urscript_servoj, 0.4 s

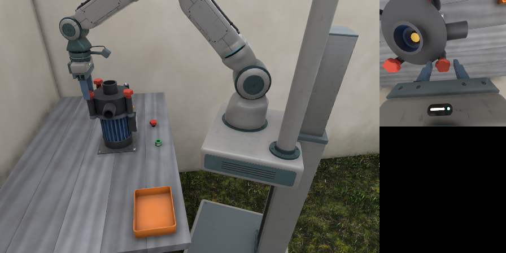R joints -13 36 -1 84 1 60 167, 622 121 1026, 0 0 -100, -41 91 0, 54. Torso joints 560. Base. Camera 30 814 1401, 24 -82 -52, -96 -29 2
servoj([-0.2273, 0.6320, -0.0250, 1.4699, 0.0203, 1.0446, 2.9203])
rq_move(130)
set_torso([0.560])
set_base([0.000, 0.000, 0.0000])

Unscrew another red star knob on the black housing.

servoj([-0.2340, 0.6386, -0.0346, 1.4797, 0.0271, 1.0250, 2.9123])
set_base([0.000, 0.000, -0.0003])
